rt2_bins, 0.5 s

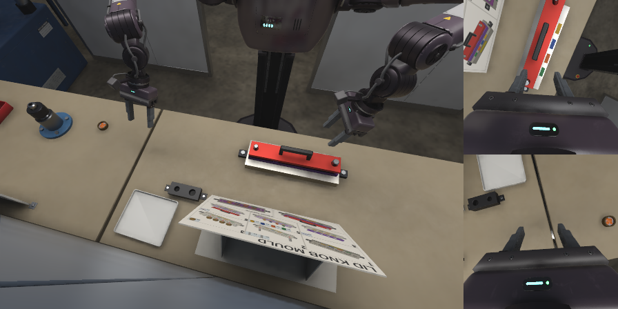R 420 -429 145, 49 -12 -87, -25 -97 -1, 70. L 415 181 187, 7 -32 -95, -98 -20 -1, 55. Base. Camera 825 -18 767, -45 -12 -88, -17 98 -4

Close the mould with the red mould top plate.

0 128 128 128 128 128 128 94 111 188 158 111 125 177 93 128 128 128
